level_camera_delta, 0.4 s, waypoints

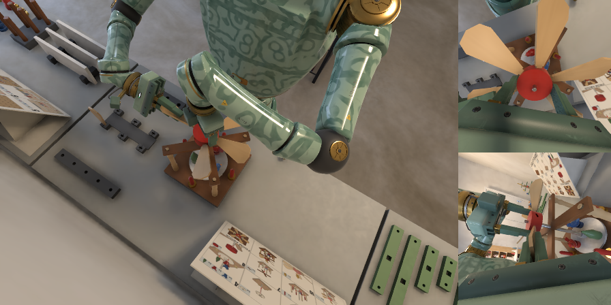R -112 580 359, 83 18 -53, -41 85 -35, 4. L -33 574 311, 0 100 1, 45 1 -89, 67. Base. Camera 832, 4 92 40, 100 -5 0

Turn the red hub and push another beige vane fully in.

R509502494500500500496 L500500500500500500490 B500500500
